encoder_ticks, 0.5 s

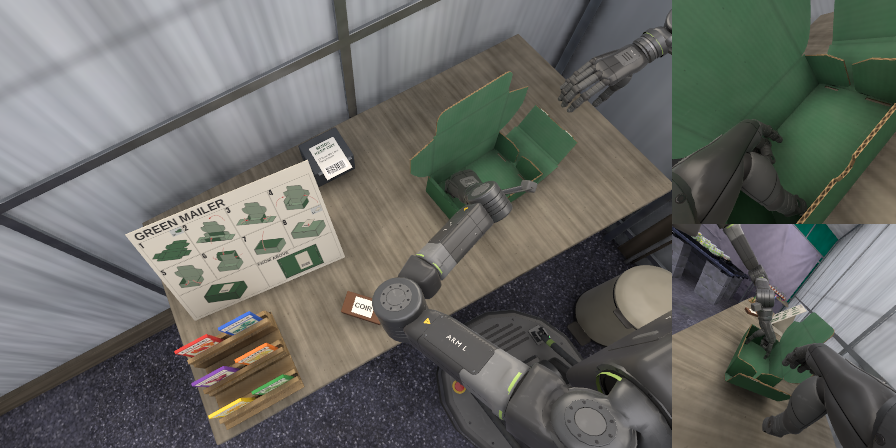R joints 76 54 -74 61 140 -81 -85, 520 -293 179, 3 38 -92, 8 92 39, 83, tips 15 -1 124, 21 95 125, 4 100 125, -13 100 122, -28 100 105. L joints 64 23 -85 95 32 -66 68, 503 8 15, 0 -5 -100, -98 21 -1, 62, tips 14 7 123, 15 -98 125, 6 -44 73, -10 -41 65, -21 -40 59. Torso joints 342. Base. Camera 178 430 1008, 39 -8 -92, -44 -89 -11
2913,2657,1208,2738,3637,1131,1082,83,15,-1,124,21,95,125,4,100,125,-13,100,122,-28,100,105,2779,2315,1078,3126,2416,1296,2824,62,14,7,123,15,-98,125,6,-44,73,-10,-41,65,-21,-40,59,342,0,0,2048

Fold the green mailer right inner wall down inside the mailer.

2795,2586,1263,2535,3690,1087,922,62,15,8,124,21,85,125,4,88,125,-13,89,122,-28,87,109,2771,2315,1073,3120,2411,1303,2824,60,15,4,124,15,-98,125,6,-44,73,-10,-41,64,-21,-40,58,342,0,0,2048
